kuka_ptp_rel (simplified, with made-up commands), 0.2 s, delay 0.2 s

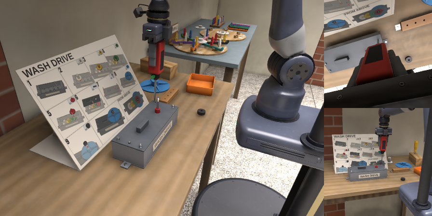R joints -22 25 82 0 73 22, 468 170 227, 1 0 -100, 0 -100 0, 42. Torso joints 496. Base. Camera 154 855 493, 33 -79 -51, -91 -41 4

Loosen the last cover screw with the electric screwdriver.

PTP_REL {A1 0.01, A2 -0.50, A3 -0.58, A4 0.00, A5 1.06, A6 -0.02}
GRIP(32.1)
